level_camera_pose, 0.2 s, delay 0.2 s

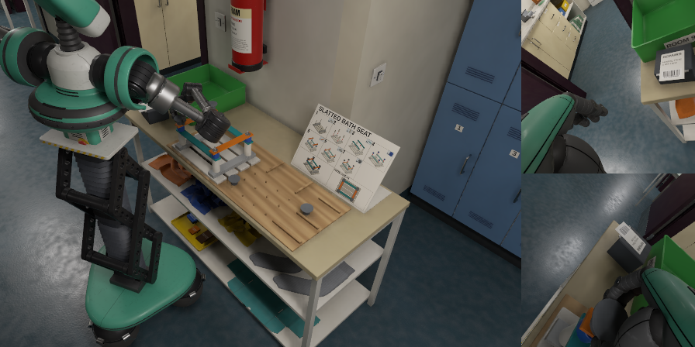R -346 1049 1599, 0 100 -1, -69 1 72, 28, tips 15 24 124, 23 68 124, 6 67 124, -10 42 56, -22 42 52. L -822 889 1699, 0 100 -1, -34 0 -94, 96, tips 15 12 123, 21 -106 124, 4 -106 125, -13 -107 122, -28 -104 102. Base. Camera 1220, 1 65 76, 100 -2 0
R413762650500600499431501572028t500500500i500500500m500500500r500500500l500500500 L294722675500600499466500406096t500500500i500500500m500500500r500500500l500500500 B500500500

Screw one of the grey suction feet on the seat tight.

R413762650500600500514500599013t502518495i499494499m499493498
